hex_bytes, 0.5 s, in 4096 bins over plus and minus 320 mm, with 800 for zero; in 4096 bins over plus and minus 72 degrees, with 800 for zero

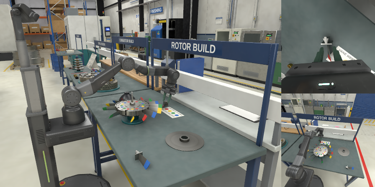R 189 543 1556, -22 97 11, 86 25 -44, 30. Base. Camera 593, -1 29 96, 100 3 0

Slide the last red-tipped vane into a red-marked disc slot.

8007FE8B2800800800FF4800800800
